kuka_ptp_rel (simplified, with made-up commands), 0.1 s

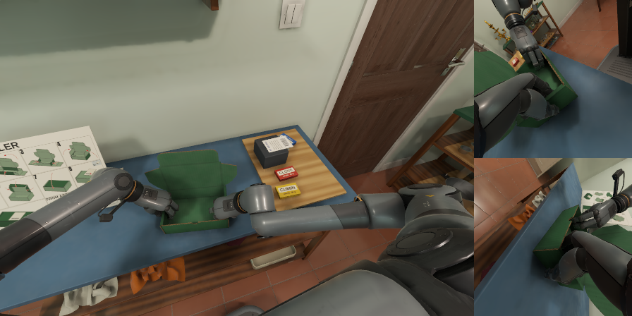R joints 19 62 -65 124 16 -40 -2, 448 -122 806, 40 -20 -89, 27 96 -9, 27, tips 17 31 125, 26 74 125, 6 77 125, -13 42 58. L joints 48 48 -64 95 95 -59 -66, 513 89 817, 7 3 -100, 30 95 5, 6, tips 16 -44 124, 25 -66 124, 6 -66 123, -14 -43 56. Torso joints 692. Base. Camera 122 -29 1447, 64 -25 -73, -37 -93 0

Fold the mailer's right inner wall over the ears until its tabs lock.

R: PTP_REL {A1 0.05, A2 -0.09, A3 -0.04, A4 -0.14, A5 0.05, A6 0.02, A7 -0.05}
R: GRIP(72.8)
R: SET_thumb({thumb_x -0.3, thumb_y -6.8, thumb_z -1.0})
R: SET_index({index_x 0.3, index_y 3.0, index_z -0.7})
R: SET_middle({middle_x 0.0, middle_y 1.2, middle_z -0.3})
R: SET_ring({ring_x 0.1, ring_y 0.1, ring_z 1.9})
L: PTP_REL {A1 0.05, A2 -0.20, A3 0.03, A4 -0.43, A5 0.11, A6 -0.08, A7 -0.26}
L: GRIP(8.0)
L: SET_thumb({thumb_x 0.0, thumb_y 1.7, thumb_z 0.6})
L: SET_index({index_x 0.1, index_y -1.8, index_z 0.3})
L: SET_middle({middle_x 0.0, middle_y -1.7, middle_z 0.3})
